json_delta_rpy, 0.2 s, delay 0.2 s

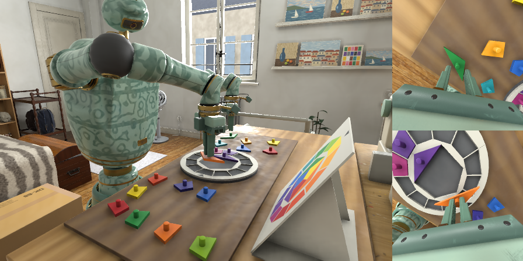R 496 -83 883, 0 -1 -100, 82 -58 1, 11. L 426 325 861, 0 -1 -100, 42 -91 1, 32. Base. Camera 782 -724 1143, -44 86 -26, 89 46 -1

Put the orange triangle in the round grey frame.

{"right": {"position": {"x": -11.8, "y": 17.4, "z": -3.5}, "rotation": {"roll": -0.3, "pitch": -0.2, "yaw": -11.7}, "grip": 0.00}, "left": {"position": {"x": -0.1, "y": 0.2, "z": -0.4}}}
